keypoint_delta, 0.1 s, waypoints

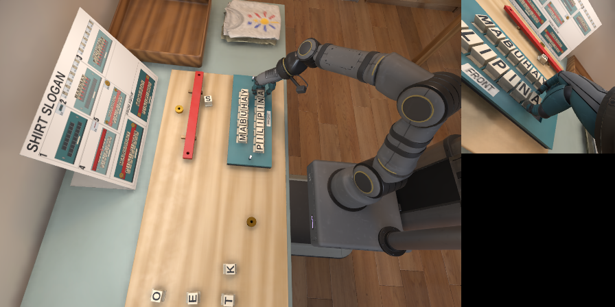R 151 692 505, -1 100 1, -100 -1 6, 10, tips 13 24 104, 13 56 105, 6 37 54. Base. Camera 739, 6 93 37, 100 -7 0

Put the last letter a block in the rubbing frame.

R499501501492500499513500497t500504499i500496499m500500500 B500501500
